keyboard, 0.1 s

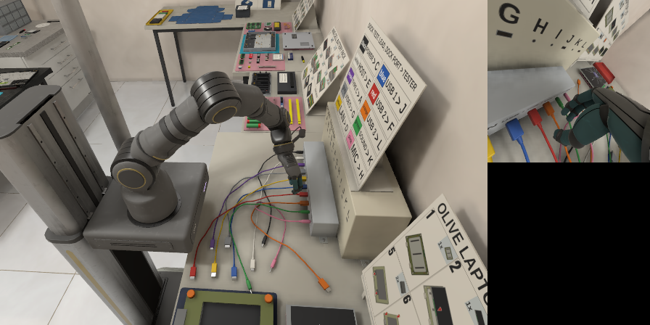R 122 688 640, 5 100 -1, 23 -2 -97, 23, tips 12 21 104, 20 57 105, 5 57 105. Base. Camera 776, -4 67 74, 100 5 0

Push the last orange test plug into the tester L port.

> d2 s11 q4
